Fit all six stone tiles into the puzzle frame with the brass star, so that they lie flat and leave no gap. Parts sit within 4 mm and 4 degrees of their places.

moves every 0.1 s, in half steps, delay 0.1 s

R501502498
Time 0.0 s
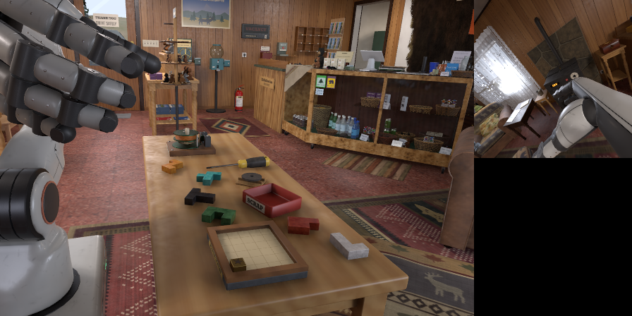C518 R475506337592538510511500401136t521485675i530648677m506649678r482650673l460647646e398525458

Ri499500500m500498500
Ri497500500m500473498r500485502l500497502
Ri494500500m501437479r501441491l502469509
R500504500i493500499m502425446r502417458l509424494
Rm503449441r503434425l510416453
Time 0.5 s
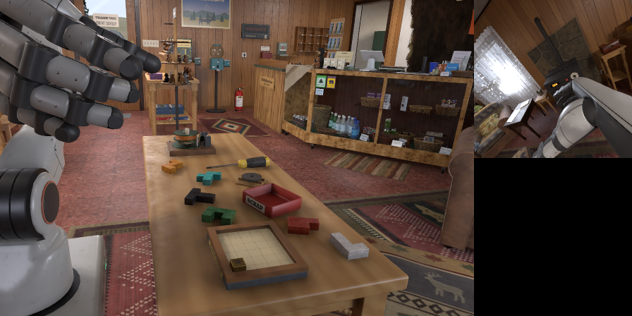C518 R475506337592538510511500401116t521484675i525648677m506596664r483603669l462623654e398525458

Rm502481460r501474440l505452435
Rm501496486r501495474l502489452
Rm500499491r501500497l500501485
Rr501500497l501500497
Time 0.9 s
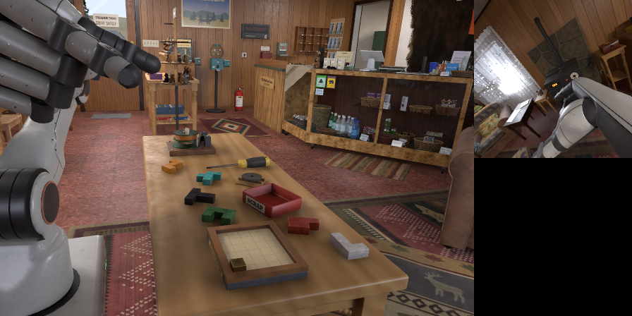C518 R475506337592538510511500401097t521484675i522643678m509562612r485556600l469555589e398525458

Rr500501495l501500497 B495500500
Rl501500497 B482500500
Rr500500497l500500498 B467500499
Rl500501499 B460500499
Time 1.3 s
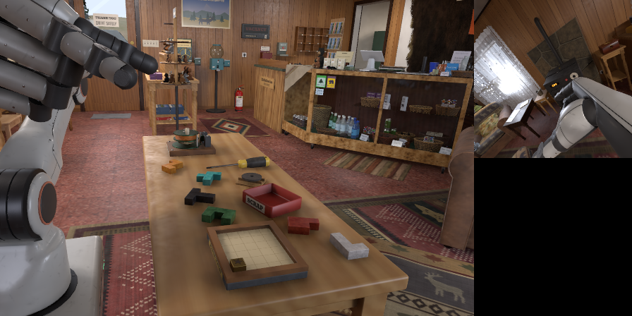C518 R471507335592538510511500401097t521484675i522643678m509562606r486557595l470555586e391525456

Rl500501499 B465500499
B480500500
hold
hold
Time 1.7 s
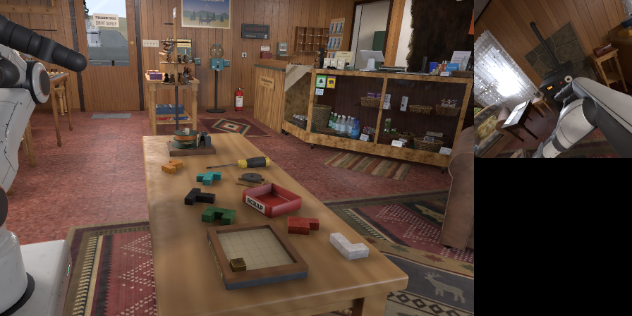C518 R455506329592537510511501401097t521484675i522643678m509562606r486557594l470556585e376525452

hold
R516504499
R518504499
R521504500
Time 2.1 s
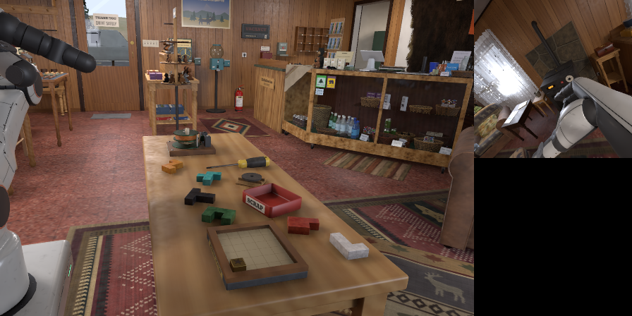C518 R458506331592537510511500401097t521484675i522643678m509562606r486557594l470556585e374525451

R521504500
hold
R515506502
R517504501i500501500
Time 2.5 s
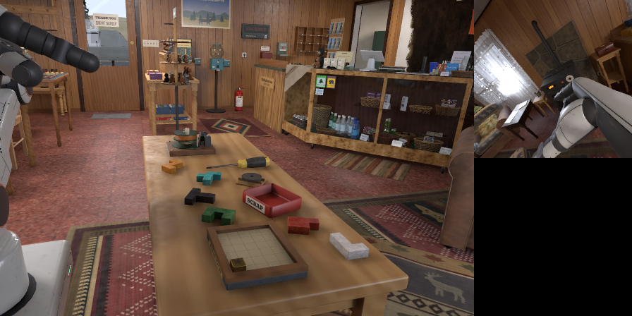C518 R458506331592538510511500401097t521484675i522643678m509562606r486557594l470556585e371525450

R518506499502498501500t500506501i500496500
R519510494504496505500t500511501i500490500
R525514486509494510500t500514501i500488500
R529520477515490514500t500513500i500489500
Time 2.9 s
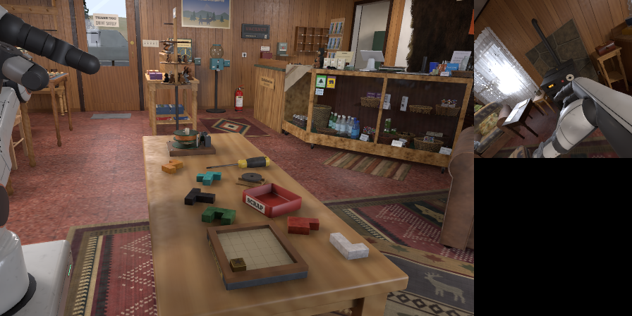C518 R459507330591539513513502401083t522493676i522635678m509562606r486557594l470556585e370520447

R533528469520486517500t500513500i500489500
R535530464520482519500t500512500i500489500
R535532462523480520500t500512500i500489500
R535534462523480520500t500511500i500489494
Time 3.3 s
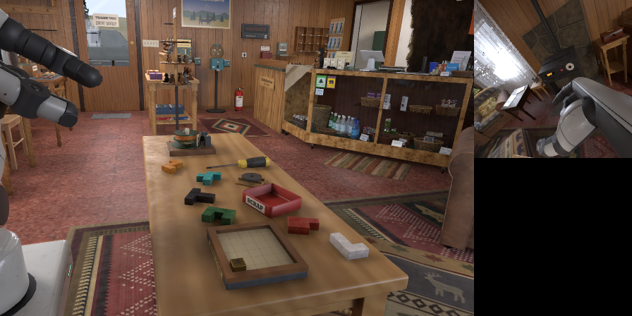C518 R464513325583548530524518405059t522510677i522620678m509562606r486557594l470556585e373501431

R537534464523480520500t500510497i500488488
R538536466523480520500t500509492i501488480
R539538471521480521500t501510484i502489485
R543538477519482521500i502490492
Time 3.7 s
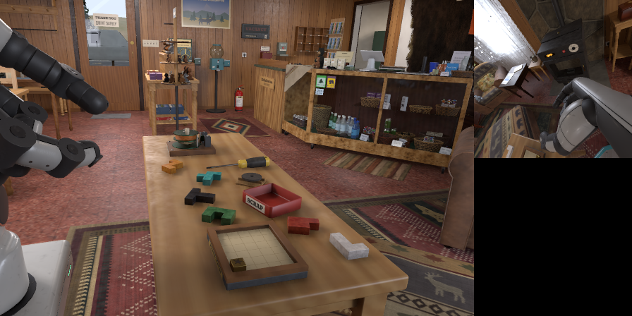C518 R471520319568553551534539414035t522525671i523602660m509562606r486557594l470556585e378486408

R546538486520482523500t500503491i501491499
R551538497518482526500t501507493i501495500
R556538512513486529500t501511495i500495500
R559536528509488531500
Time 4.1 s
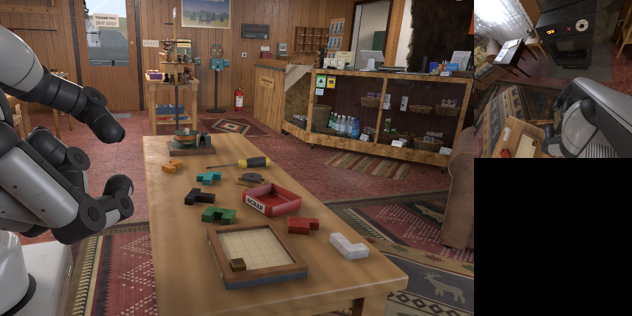C518 R479528318549556567536557426022t523534656i525593657m509562606r486557594l470556585e384479388

R559534549507490531500t501507499i500498500
R558532568503492532500t501502500
R552530583497494532500t500501500
R547528592495496531500t500498500
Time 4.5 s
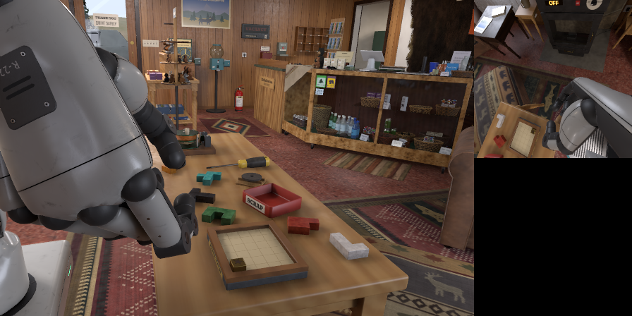C518 R490535331529563572525568431013t524542655i525591657m509561606r486557594l470556585e387478379

R540528597492498528500t500502498i501495498m500500498r500500499l501500499
R532528599489498526500t500502500i500499500m500501500r500499500l501500500
R524530601489500524500t500504499i500497499m500500499r500500499l500500499
R518530601488500522500t500501501i499501501m500500501r500500501l500500501
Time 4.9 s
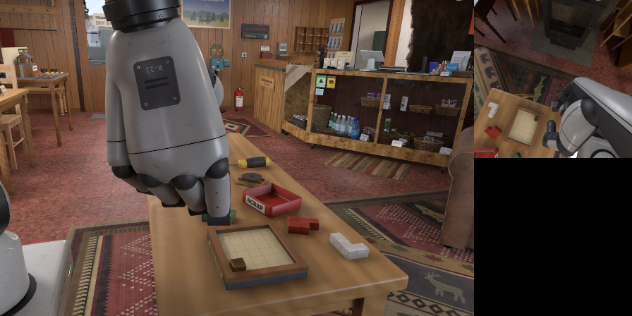C518 R496541352513573567511566425011t524543654i525589656m509562605r486557594l470555584e388478377

R513530605485500521500i500501500m500500501
R506530605483502520500
R502532604480502518500
R500534604480502516500
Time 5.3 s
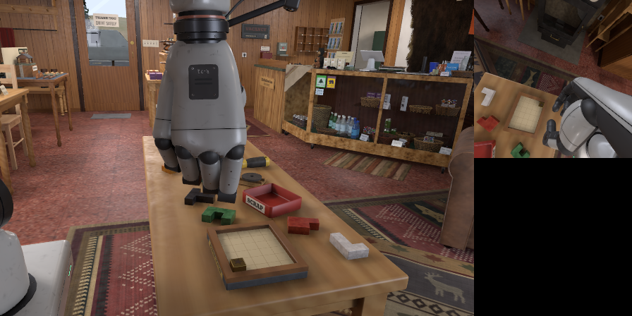C518 R496548375502583555500555417010t524544655i525590657m509562605r486557594l470555585e391478375

R498532605479504515500
R494532604477504513500
R492532607476504509500
R490532607475504507500
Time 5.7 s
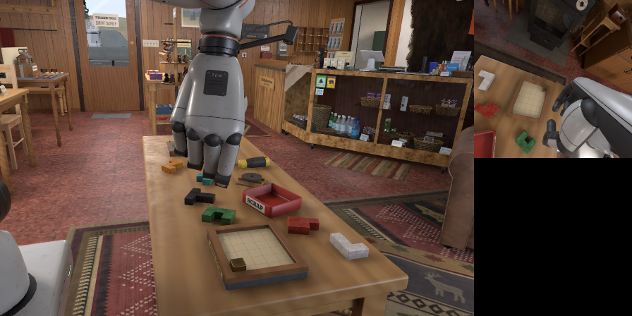C518 R494555397494592538492537408010t524544655i525590657m509562605r486557594l470555585e401478378

R486530605476506505500
R484532605478506503500
R482534606477508499500
R481536604478508496500
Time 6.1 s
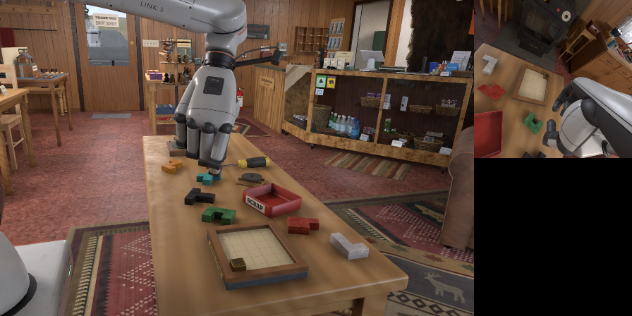C518 R490561419494598518487517402010t524544655i525590657m509562605r486557594l470555585e411481388

R477538599482508495500
R478540592484508496500
R483540574489506497500
R489536547495504497500
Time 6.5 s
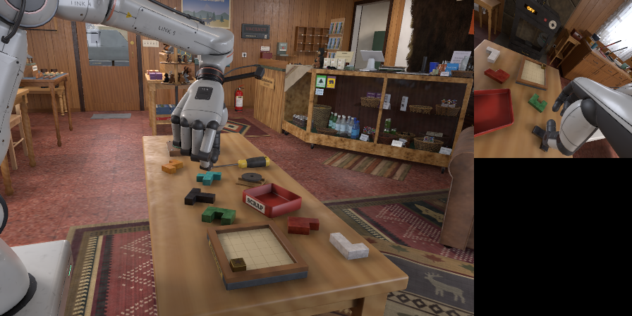C518 R485569439499600501481501402010t524544655i525590657m509562605r486557594l470555585e419486402

R496526522
R500516508
R504508501502500501500
R504504499
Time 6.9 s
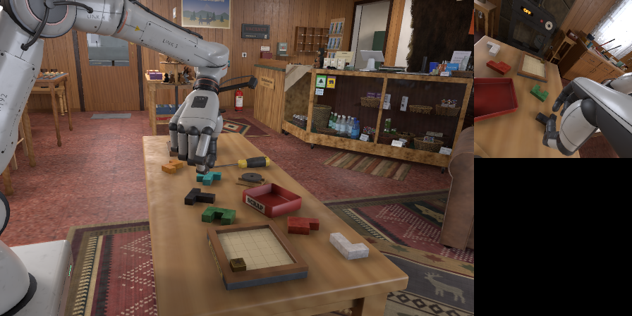C518 R483574444500600499479499402010t524544655i525590657m509562605r486557594l470555585e420488405

hold
hold
hold
hold
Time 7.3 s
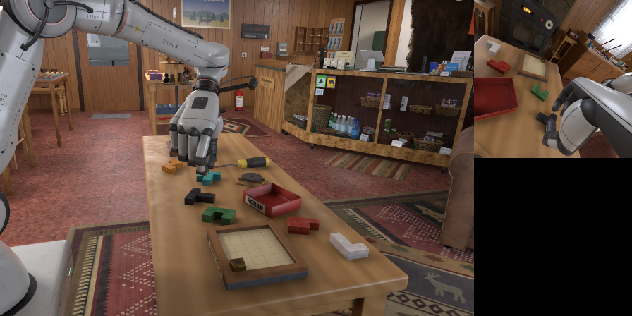C518 R483574444500600500479500402010t524544655i525590657m509562605r486557594l470555585e420488405

hold
R504504499
R506504498
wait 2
R502506499
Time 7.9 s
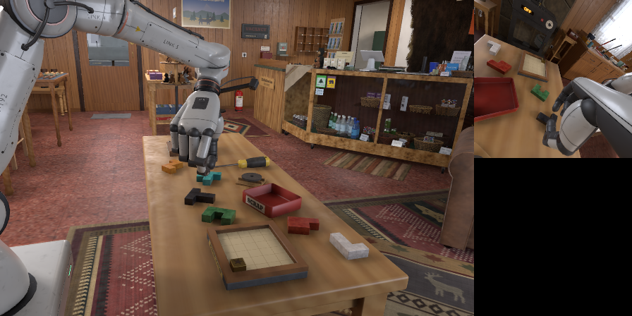C518 R484574444500600500479500402010t524544655i525590657m509562605r486557594l470555585e420488405

R499514496
R496524493
R493528492
R491530492501500502500
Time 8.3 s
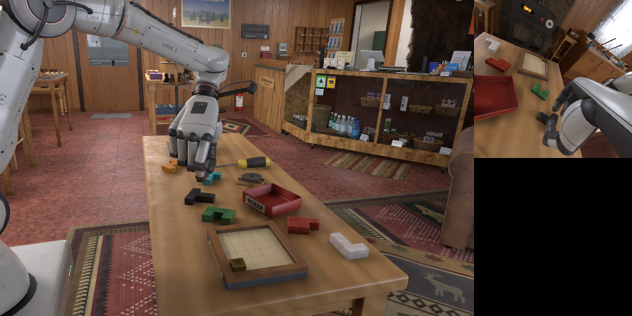C518 R482578442500600500479500402010t524544655i525590657m509562605r486557594l470555585e419487404

R493528492
R493528492
R493528492501502502500
R494528493
